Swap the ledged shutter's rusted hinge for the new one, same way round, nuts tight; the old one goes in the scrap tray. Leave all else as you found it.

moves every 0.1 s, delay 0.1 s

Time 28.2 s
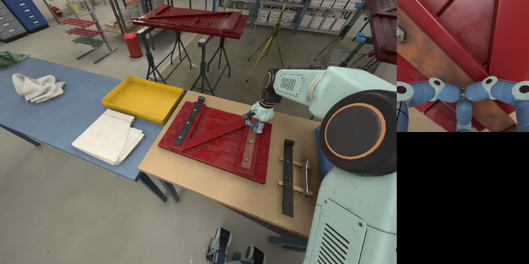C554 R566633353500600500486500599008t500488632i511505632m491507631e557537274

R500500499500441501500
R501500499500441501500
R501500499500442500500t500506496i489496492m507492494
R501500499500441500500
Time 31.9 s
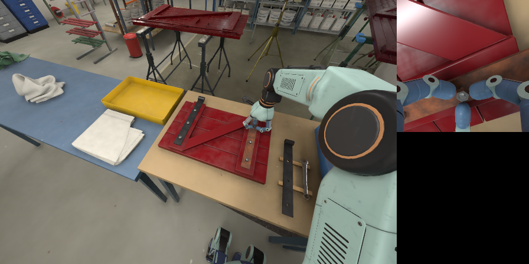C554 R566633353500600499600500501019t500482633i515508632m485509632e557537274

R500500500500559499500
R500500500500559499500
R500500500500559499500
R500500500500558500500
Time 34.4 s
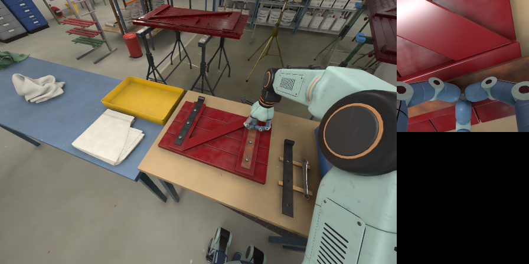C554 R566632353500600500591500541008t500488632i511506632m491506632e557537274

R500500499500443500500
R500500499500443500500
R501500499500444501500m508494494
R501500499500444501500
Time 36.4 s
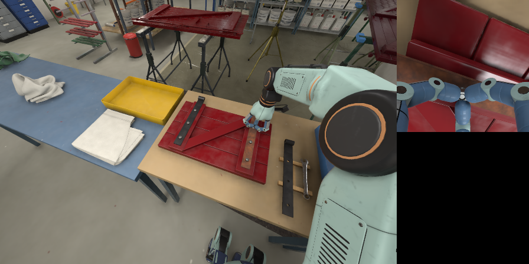C554 R566631353500600499449500414008t500488632i509506632m489506633e557536274

R497482498502507501500
R489485493504520501500
R481490487507533501500
R477492484508542502500
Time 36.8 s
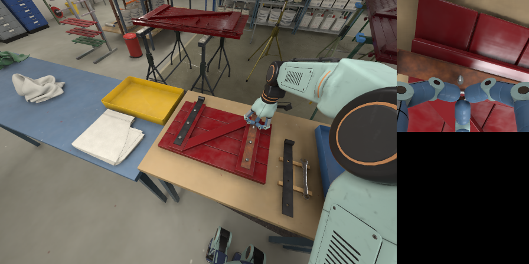C554 R564625351499600503437502423008t500488632i509505632m489506633e556532270

R476492483509545504500
R475493483509547506500
R475495482506546507500
R474498483501546508500
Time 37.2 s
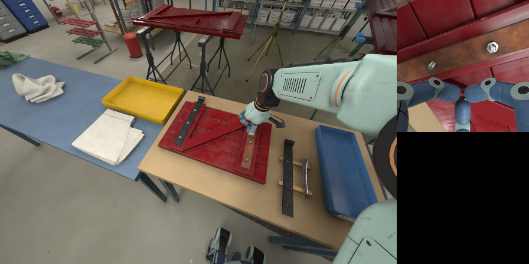C554 R552621344501598519401503488008t500488632i509505632m489506633e551520255

R474502484497547508500t500507495i491495493m510494491
R475505484493547507500
R476506484491546506500
R476507485490545504500
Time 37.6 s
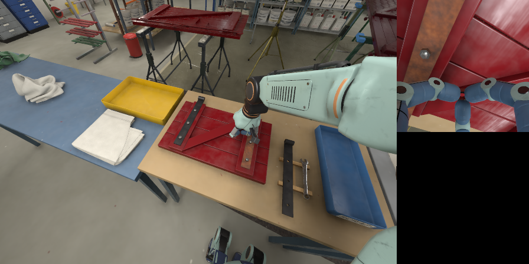C554 R541623336501599513417494556008t500488632i510505632m489506632e548519254

R478508487491540503500
R484511491493530502500
R491515494496518501500
R497521497498508501500
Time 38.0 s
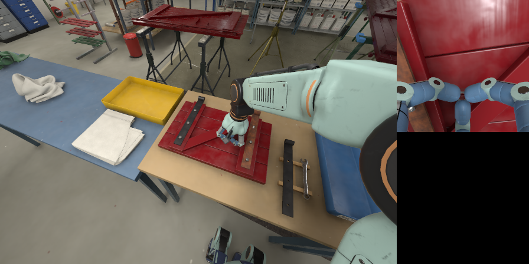C554 R533626331501600502454499589008t500488632i510505632m489506632e546521257

R499525499
R500524500
R500519500
R500512499
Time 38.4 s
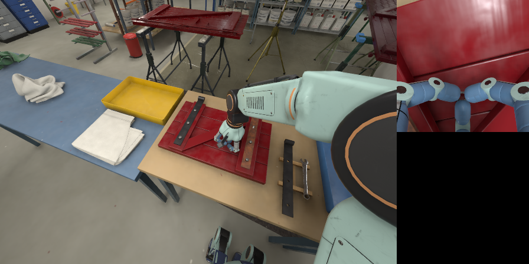C554 R532636330500600500461500592008t500488632i510505632m489506632e545524262

hold
hold
Rt500505497i493496495m508495494
Rt500502499i498499498m503498498
Rt500499500i501501500m499501500
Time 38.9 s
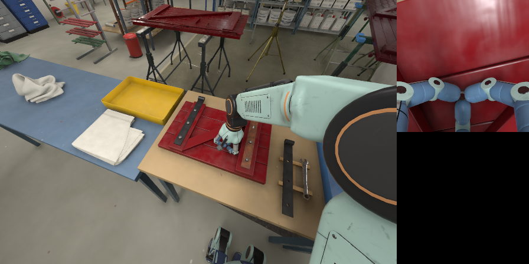C554 R532639330500600500460500592008t500488632i510506632m489506632e545525263

Rt500497500i503502500m497502500
Rt500494500i505503500m495503500
Rt500487500i511506501m489506500
Rt500490501
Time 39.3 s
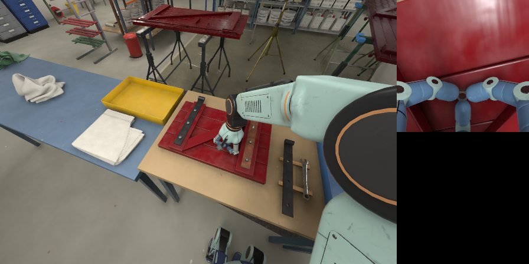C554 R532639330500600500460500592016t500483632i513508632m486508632e545525263

Rt500494500
Ri503502500
hold
hold
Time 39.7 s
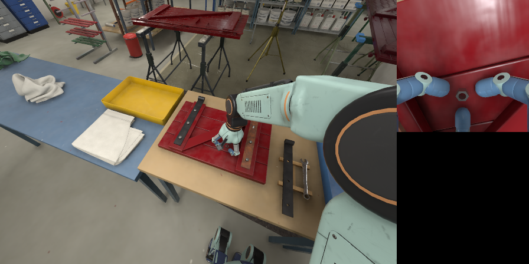C554 R532639330500600500460500592035t500475632i522513632m478513632e545525263

hold
R500498500
R500488500
R500478501500501500500
R501473500500502500500
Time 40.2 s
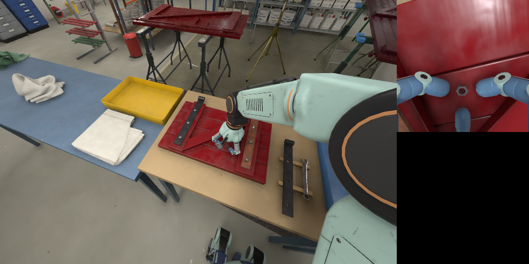C554 R532635330500600500461500592035t500475632i522513632m478513632e545524262

R501474500500505500500
R504480500501515500500
R507488501502528500500
R511494501503539501500
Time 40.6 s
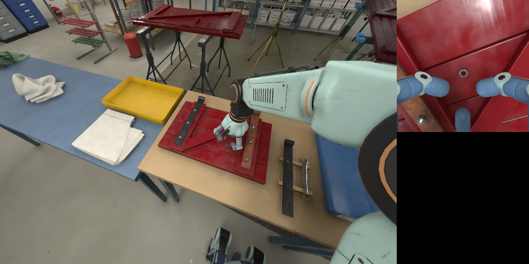C554 R534625330500600502484498599035t500475632i522513632m478513632e546520256

R513496501504547502500
R513497500504549502500
R513497500504549503500
R513497500504549504500
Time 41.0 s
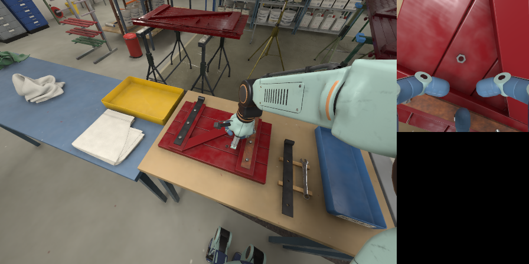C554 R538624331499600508546493589035t500475632i522513632m478513632e548518253

R513497500503549504500
R513497501502549504500
R512499501501549504500
R512501501499550505500
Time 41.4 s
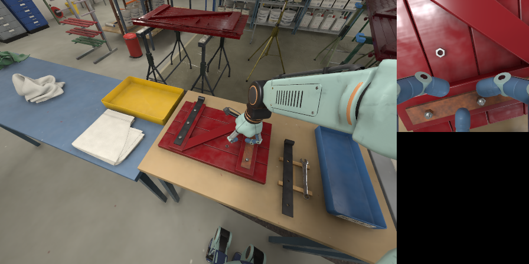C554 R545623331500599513597497524035t500475632i522513632m478513632e550517250

R513502501497550505500
R513503501496549504500
R513504501496549503500
R513504501496549502500
